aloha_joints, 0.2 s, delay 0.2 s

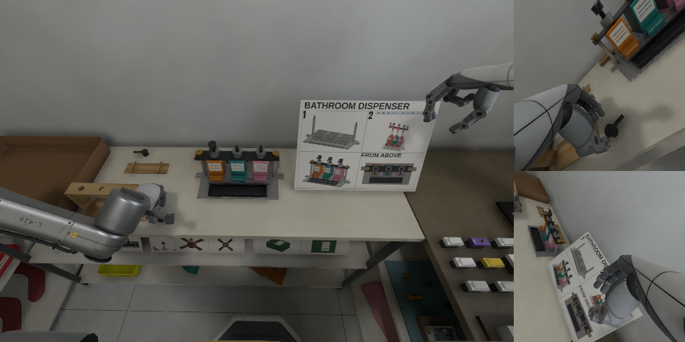R joints 100 104 -100 123 105 -42 -1, 549 -415 327, 0 0 -100, 82 57 0, 36, tips 14 24 134, 26 77 136, 7 77 135, -11 43 71. L joints 65 72 -119 136 3 -74 112, 462 311 42, -1 21 -98, -100 -7 0, 40, tips 14 -23 134, 26 -79 135, 7 -79 136, -11 -43 71. Torso joints 783. Base. Head 1 51. Camera 131 1 652, 63 1 -78, 2 -100 0
[1.129, 1.258, -2.081, 2.367, 0.053, -1.298, 1.953, 0.39, 0.014, -0.023, 0.134, 0.026, -0.079, 0.135, 0.007, -0.079, 0.136, -0.011, -0.043, 0.071, 1.741, 1.816, -1.750, 2.142, 1.828, -0.739, -0.009, 0.35, 0.014, 0.024, 0.134, 0.026, 0.077, 0.136, 0.007, 0.077, 0.135, -0.011, 0.043, 0.071, 0.783, 0.000, 0.000, 0.000, 0.019, 0.885]

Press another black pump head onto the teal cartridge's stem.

[1.092, 1.231, -2.077, 2.327, 0.027, -1.291, 1.968, 0.39, 0.014, -0.023, 0.134, 0.026, -0.079, 0.135, 0.007, -0.079, 0.136, -0.011, -0.043, 0.071, 1.741, 1.816, -1.750, 2.141, 1.828, -0.739, -0.009, 0.35, 0.014, 0.025, 0.134, 0.026, 0.077, 0.136, 0.007, 0.076, 0.135, -0.011, 0.043, 0.071, 0.783, 0.000, 0.000, 0.000, 0.019, 0.885]
